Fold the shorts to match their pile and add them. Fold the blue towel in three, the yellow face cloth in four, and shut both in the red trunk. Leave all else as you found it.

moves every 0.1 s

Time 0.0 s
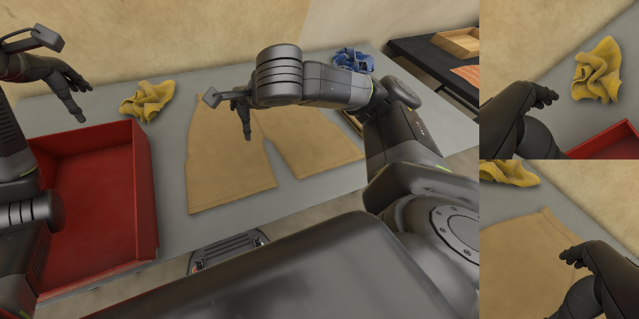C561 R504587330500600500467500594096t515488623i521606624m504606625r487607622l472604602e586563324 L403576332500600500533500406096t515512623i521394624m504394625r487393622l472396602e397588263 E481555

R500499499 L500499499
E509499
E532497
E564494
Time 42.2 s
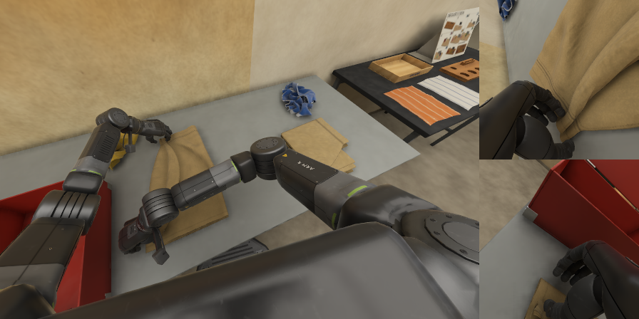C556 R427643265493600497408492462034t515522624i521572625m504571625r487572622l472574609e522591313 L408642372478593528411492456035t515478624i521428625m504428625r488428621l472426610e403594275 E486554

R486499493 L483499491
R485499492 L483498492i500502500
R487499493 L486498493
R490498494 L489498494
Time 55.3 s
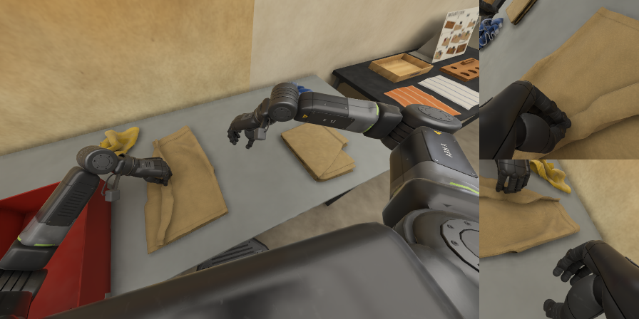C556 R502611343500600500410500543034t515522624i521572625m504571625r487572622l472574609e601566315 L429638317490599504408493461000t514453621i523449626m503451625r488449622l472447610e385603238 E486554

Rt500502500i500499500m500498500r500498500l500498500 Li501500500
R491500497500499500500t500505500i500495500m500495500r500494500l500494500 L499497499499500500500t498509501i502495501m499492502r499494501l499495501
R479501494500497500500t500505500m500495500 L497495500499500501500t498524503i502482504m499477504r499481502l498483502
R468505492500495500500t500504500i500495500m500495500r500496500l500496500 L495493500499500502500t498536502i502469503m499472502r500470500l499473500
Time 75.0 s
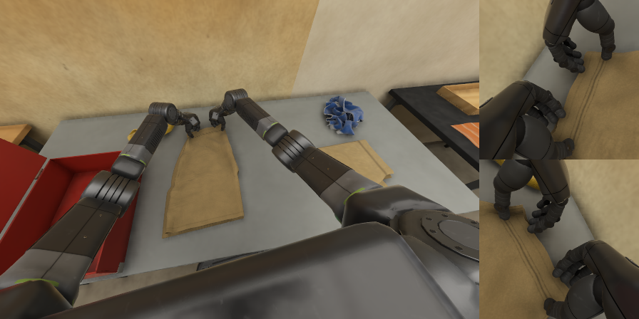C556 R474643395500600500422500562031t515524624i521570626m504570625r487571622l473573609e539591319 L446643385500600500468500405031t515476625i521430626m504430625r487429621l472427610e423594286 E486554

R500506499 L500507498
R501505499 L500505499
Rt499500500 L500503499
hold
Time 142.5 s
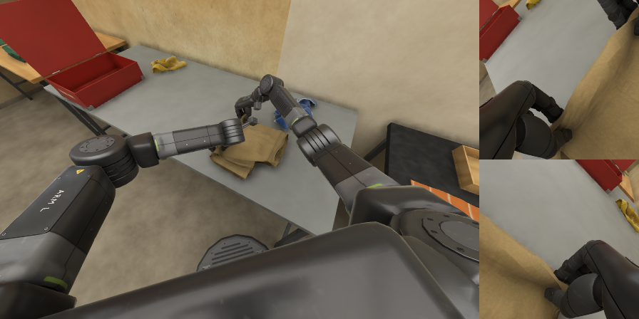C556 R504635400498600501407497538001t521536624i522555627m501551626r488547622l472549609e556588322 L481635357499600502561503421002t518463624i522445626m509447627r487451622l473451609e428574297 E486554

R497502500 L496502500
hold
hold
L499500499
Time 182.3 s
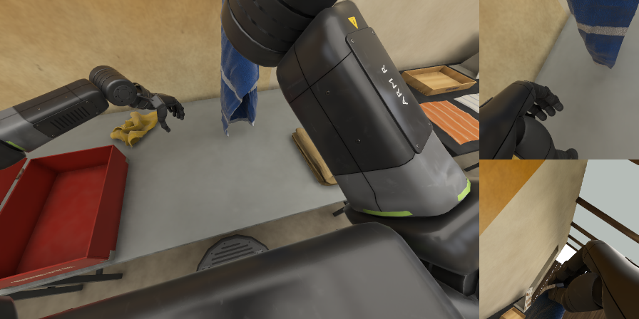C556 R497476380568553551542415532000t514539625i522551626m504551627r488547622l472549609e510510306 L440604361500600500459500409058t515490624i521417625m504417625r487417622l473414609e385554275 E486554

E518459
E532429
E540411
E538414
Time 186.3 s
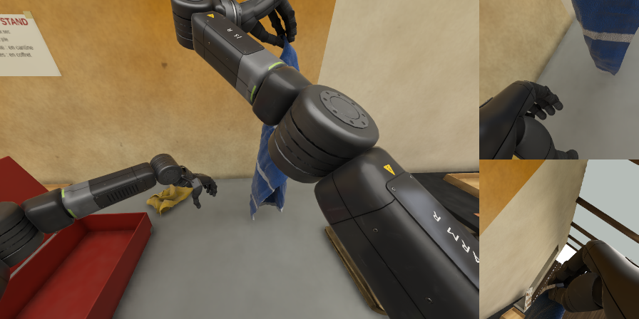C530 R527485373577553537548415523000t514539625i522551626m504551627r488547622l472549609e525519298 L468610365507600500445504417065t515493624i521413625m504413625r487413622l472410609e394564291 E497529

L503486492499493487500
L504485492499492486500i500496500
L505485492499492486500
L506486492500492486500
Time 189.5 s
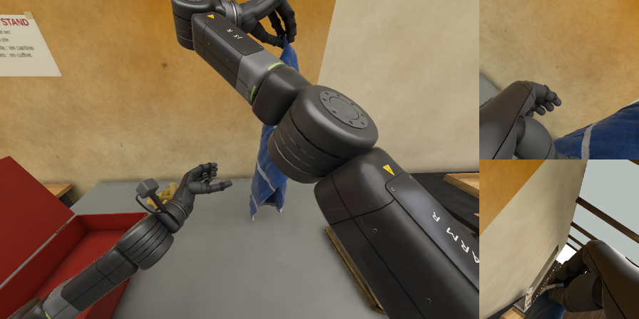C530 R527485373577553537548415523000t514539625i522551626m504551627r488547622l472549609e525519298 L486566343585500552552500415078t515500624i521407625m504407625r487406622l473406608e399610272 E497529

hold
hold
L501498499
hold
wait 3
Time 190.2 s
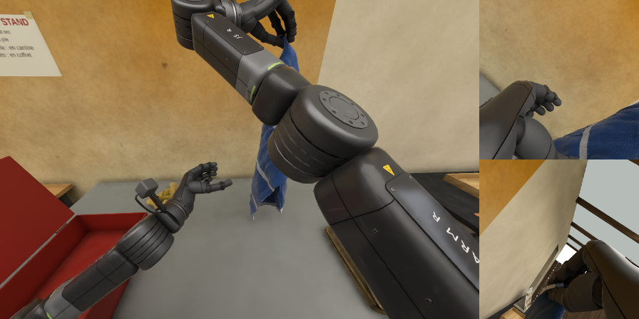C530 R527485373577553537548415523000t514539625i522551626m504551627r488547622l472549609e525519298 L486566343585500552552500415078t515500624i521407625m504407625r487406622l473406608e400611272 E497529

hold
hold
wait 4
R502498498500497500500 L500499498
R503498496500492500500 L498499498
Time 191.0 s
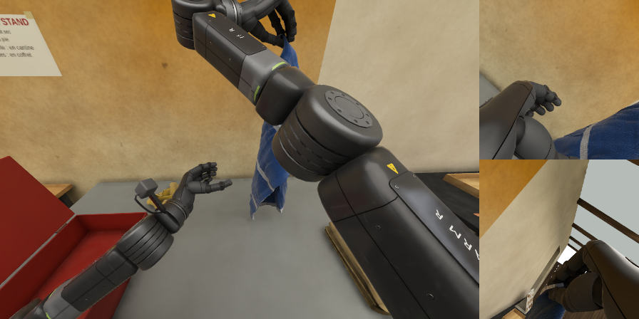C530 R527485373575553539547415524000t514539625i522551626m504551627r488547622l472549609e527519299 L486566343585500552552500415078t515500624i521407625m504407625r487406622l473406608e400611272 E497529

R505499495500489500500e545498514 L497498498500501500500
R506500494500487500500e546495509 L497498498500502500500
R505500493500485500500e542496507 L496498498
R503500493500485501500e537500505 L495498497500501500500
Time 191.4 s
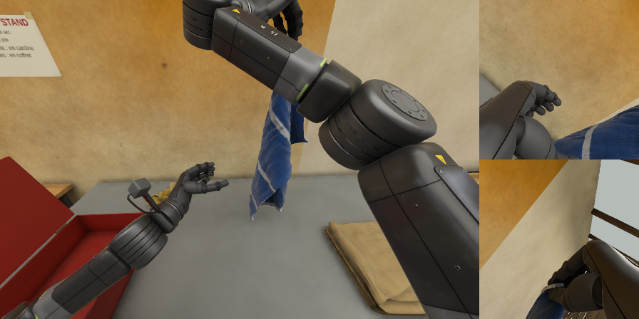C530 R527485372566552554541415533000t514539625i522551626m504551627r488547622l472549609e545518304 L483565342586500551551500414078t515500624i521407625m504407625r487406622l473406608e396610270 E497529

R504499494500485501500e533502504 L495498498500501500500
R504499494500485500500 L495498498500502500500
R504499494500485500500 L495498498
R504499494500485500500 L495497498500501500500
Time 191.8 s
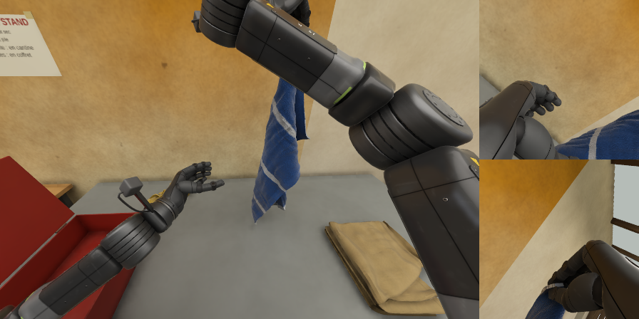C530 R528485370553552567533415540000t514539625i522551626m504551627r488547622l472549609e559520306 L481565342587500549549500413078t515500624i521407625m504407625r487406622l473406608e393608268 E497529

R505499494500485500500 L496498498500501500500
R505499494500485500500 L496498498500502501500
R504498494501485500500 L496498498
R504499494501485500500 L496498498500501500500
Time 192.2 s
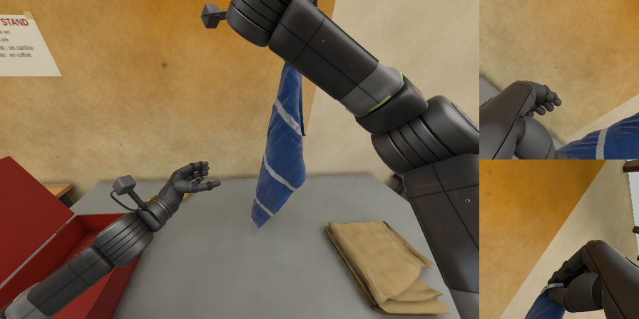C530 R529485369537551577523414546000t514539625i522551626m504551627r488547622l472549609e570523307 L479564341588500547547500412078t515500624i521407625m504407625r487406622l473406608e390606267 E497529

R504499494500485500500 L496498498500502500500
R504499494500485500500e524509498 L496498498
R504499494500485500500e523508497 L496498498501501500500
R504498494500485500500e520513499 L497498498500501500500
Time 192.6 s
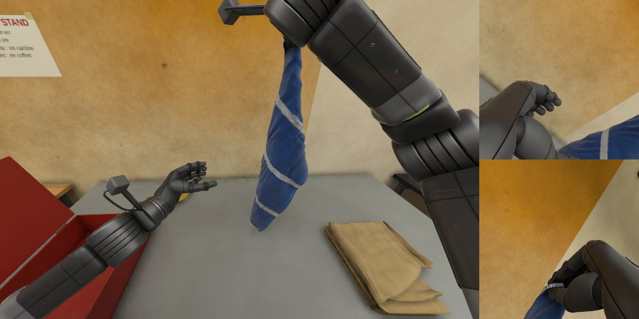C530 R529486368522551583514414549000t514539625i522551626m504551627r488547622l472549609e580528306 L477564341589500545545500411078t515500624i521407625m504407625r487406622l473406608e387604264 E497529

R504499494501485500500 L497498498500502500500
R504499495501485500500 L497497498
R504499495500486500500 L496499498500501500500
R503498494500485500500 L497498498500502500500
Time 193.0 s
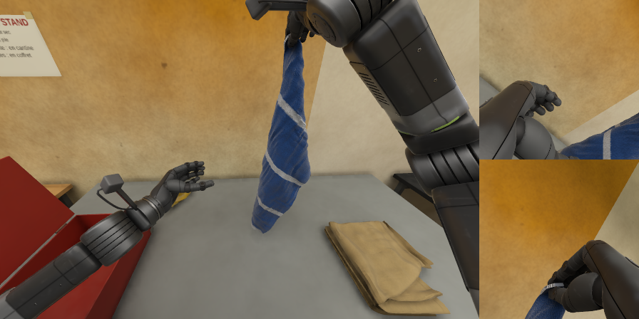C530 R530485366502551586501414551000t514540625i522551626m504551627r488547622l472549609e587534306 L475564340590500543543500410078t515500624i521407625m504407625r487406622l473406608e384602263 E497529

R503499494501485500500 L497498498
R503499495501485500500 L497498498500501500500
R503499495500485500500 L498498498500501500500
R504499495500485500500 L498498498500502500500
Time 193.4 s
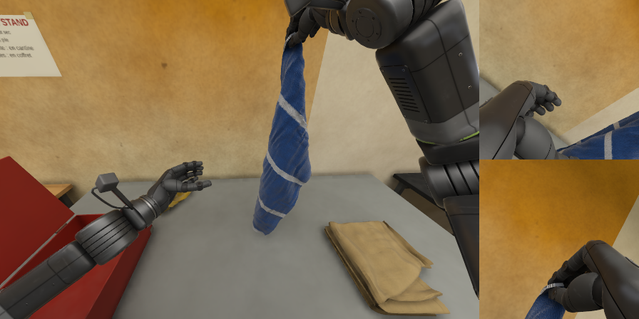C530 R530485364483550585490414549000t514540625i522551626m504551627r488547622l472549609e594539304 L474563340591500541541499409078t515500624i521407625m504407625r487406622l473406608e382600261 E497529

R503499495501485500500 L497498498
R502499495503486499500 L498498498501501500500
R502499494505487498500 L498498498500501500500
R502499494507487496500 L498498498500502500500
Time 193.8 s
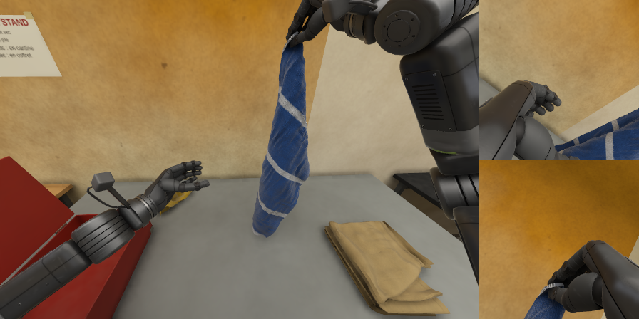C530 R530485362467547582479412542000t514540625i522551626m504551627r488547622l472549609e600544302 L473563339592500540540500408078t515500624i521407625m504407625r487406622l473406608e381599260 E497529

R502500494507487496500 L498498498
R502500495507489496500 L498499498500501500500
R501500496505493498500
hold
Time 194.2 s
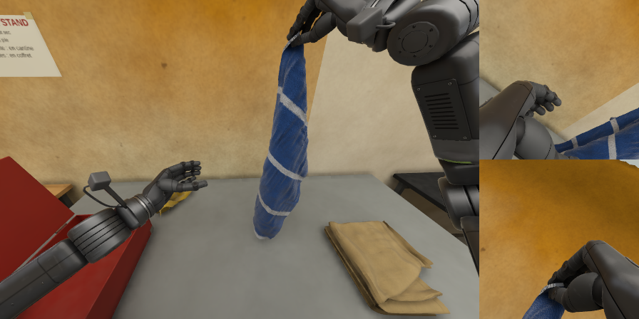C530 R530485361459541581470410531000t514540625i522551626m504551627r488547622l472549609e604549300 L472563339592500538538500408078t515500624i521407625m504407625r487406622l473406608e379597259 E497529

hold
hold
hold
R501499497503495498500e506501496 L500498499500501500500
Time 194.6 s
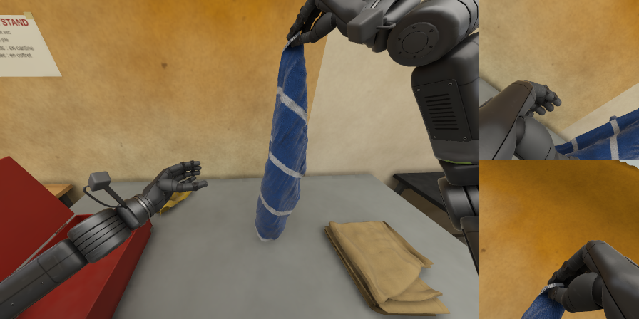C530 R530485361458541581470410530000t514540625i522551626m504551627r488547622l472549609e604549300 L472563339592500538538500408078t515500624i521407625m504407625r487406622l473406608e379597259 E497529

R501500496506490496500 L499498499
R502500495508487496500 L498498498500501500500
R502500494508487496500 L498499498500502500500
R502500495508488496500 L498498498
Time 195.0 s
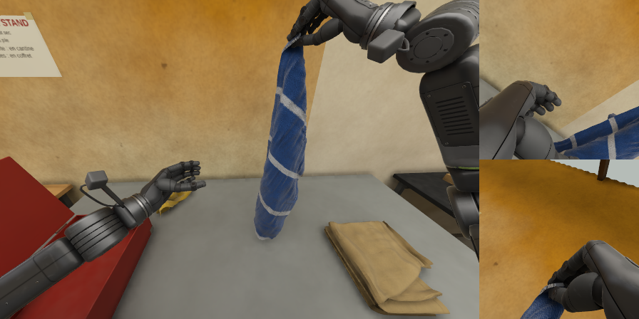C530 R530486359447536577460409515000t514540625i522551626m504551627r488547622l472549609e608552298 L472563339593500536536500407078t515500624i521407625m504407625r487406622l473406608e378596258 E497529

R501499494508488496500 L498498499
R501500495507488496500 L498498499500501500500
R501500495507488496500 L498498499500502500500
R500500495508487496500 L498499498
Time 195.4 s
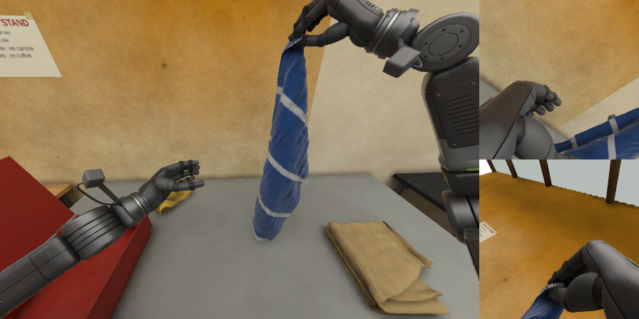C530 R530486357436531570454411497000t514540625i522551626m504551627r488547622l472549609e608555298 L471562339594500534534500406078t515500624i521407625m504407625r487406622l473406608e377594257 E497529

R499500494508487496500 L498499498501501500500
R500500494508488496500 L498499498501502500500
R500499494508488496500 L498498499
R500500495508488496500 L498498498500501500500
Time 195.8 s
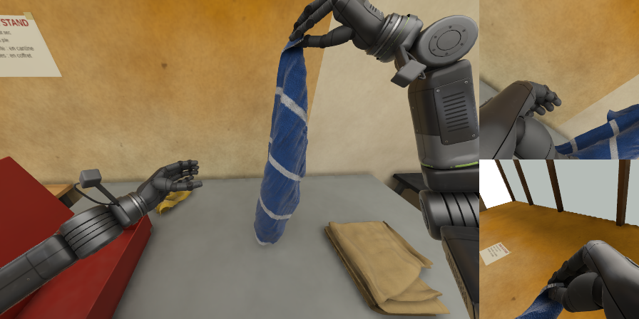C530 R530486355425527561452415479000t514540625i522551626m504551627r488547622l472549609e602559302 L470562338595500532532500405078t515500624i521407625m504407625r487406622l473406608e376593256 E497529

R499500494508488496500 L499498498500501500500
R500500494508487496500 L499498498500502500500
R500499494508487496500
R499499494508488496500 L499498498500501500500
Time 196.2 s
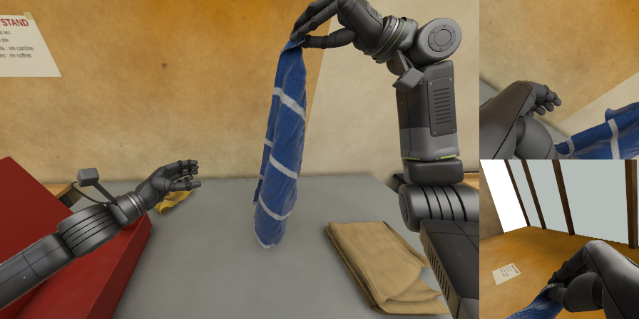C530 R530487352417525549453421460000t514540625i522551626m504551627r488547622l472549609e596559306 L470562338595500531531500405078t515500624i521407625m504407625r487406622l473406608e375591255 E497529

R499499494508488496500 L498498498500501500500
R499500494507488496500 L498498498500501500500
R499500494508488496500 L499498498500502500500
R499499494508488496500
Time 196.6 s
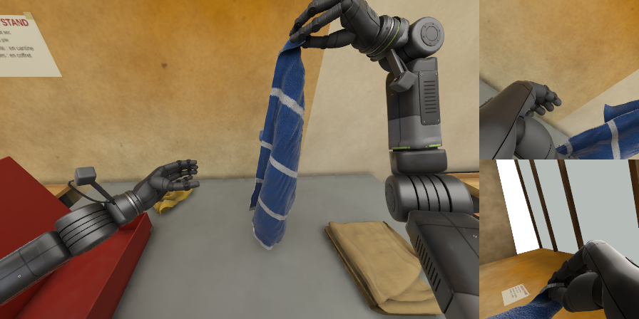C530 R529487350411525538456428446000t514540625i522551626m504551627r488547622l472549609e589556309 L469561338596500529529500404078t515500624i521407625m504407625r487406622l473406608e373589254 E497529

R500499494508488495500 L499498499500501500500
R499499493508488495500 L499499498500501500500
R499500493507488496500 L499498498500502500500
R498500494507488496500
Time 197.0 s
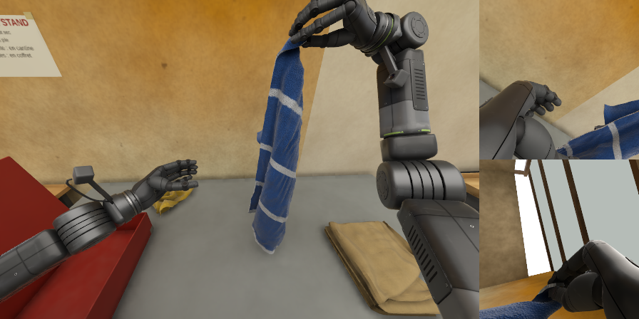C530 R528487348407527525463437431000t514540625i522551626m504551627r488547622l472549609e583549311 L469561337596500527527500404078t515500624i521407625m504407625r487406622l473406608e373588254 E497529

R499499494508488496500 L500498499500501500500
R499499494508488496500 L500499498500501500500
R498500494507488495500 L500498498
R498499493507489496500 L500498498501501500500
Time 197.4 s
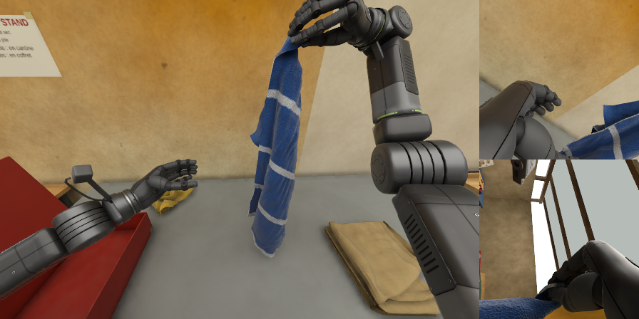C530 R528488345405530511473447419000t514540625i522551626m504551627r488547622l472549609e577539311 L469561337597500526526499403078t515500624i521407625m504407625r487406622l473406608e372587253 E497529

R499499493507490497500 L500498498501502500500
R499499495505492497500
R500499496504494497500
R500499497
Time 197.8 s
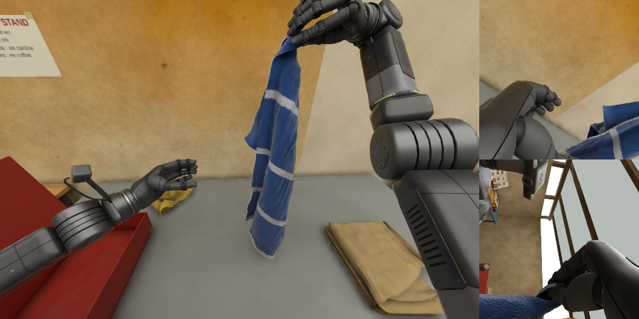C530 R527488343406534502482455412000t514540625i522551626m504551627r488547622l472549609e572529309 L469561337597500524524500403078t515500624i521407625m504407625r487406622l473406608e372586253 E497529

hold
hold
hold
hold
